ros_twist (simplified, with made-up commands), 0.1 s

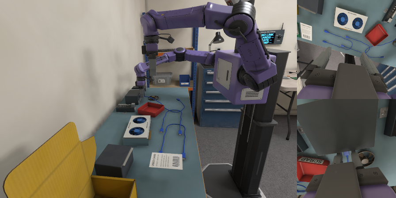R 632 -257 55, 0 0 -100, -13 -99 0, 30. L 534 187 341, 0 0 -100, 0 -100 0, 94. Base. Camera 525 965 507, 5 -93 -37, -100 -3 -6

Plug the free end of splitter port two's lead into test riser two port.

right_twist: {linear: {x: -0.013, y: 0.000, z: 0.029}, angular: {x: 0.00, y: 0.00, z: 0.00}}
right_gripper: {position: 0.030}
left_twist: {linear: {x: 0.000, y: 0.000, z: 0.000}, angular: {x: 0.00, y: 0.00, z: 0.00}}
left_gripper: {position: 0.094}
cmd_vel: {linear: {x: 0.000, y: 0.000}, angular: {z: 0.00}}
